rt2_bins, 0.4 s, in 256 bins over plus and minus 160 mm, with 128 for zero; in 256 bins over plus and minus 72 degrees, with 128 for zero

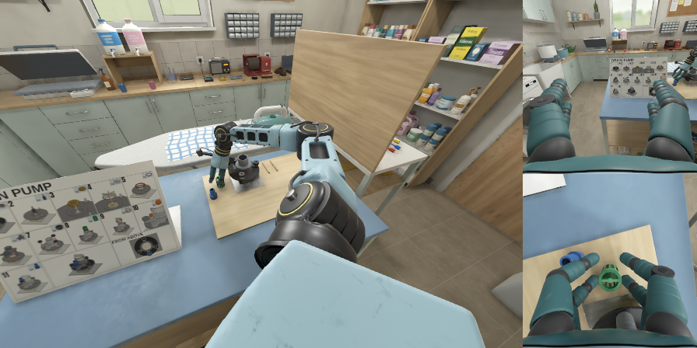R 488 -487 913, 28 18 -94, 54 -84 0, 26, tips 19 -21 131, 19 21 131, -19 24 132, -19 -24 132. L 369 362 1201, 78 -63 -7, -63 -77 -6, 112, tips 19 66 131, 19 -66 131, -19 -66 131, -19 66 131. Base. Head -65 42. Camera 87 -76 1423, 31 -67 -67, -91 -42 0

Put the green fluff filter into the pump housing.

0 129 128 148 128 128 122 195 128 128 128 128 128 128 128 126 128 128 130 128 128 128 128 128 128 128 0 128 128 128 128 128 128 128 128 128 128 128 128 128 128 128 128 128
